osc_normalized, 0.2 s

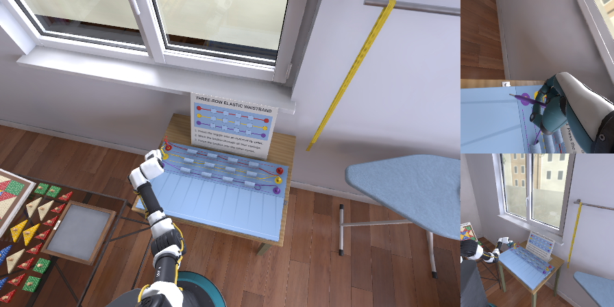R 616 -374 61, 3 -22 -97, 100 1 3, 0, tips 18 36 106, 19 55 108, 7 45 63, -10 43 56, -22 42 51. Base. Camera -13 -364 1118, 40 -27 -88, -58 -82 -1

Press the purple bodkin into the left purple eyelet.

[0.017, 0.003, 0.037, -0.169, -0.010, 0.148, 1.00, 0.000, 0.000, 0.000, 0.000, 0.000, 0.000, 0.000, 0.000, 0.000, 0.000, 0.000, 0.000, 0.000, 0.000, 0.000, 0.000, 0.000, 0.000]
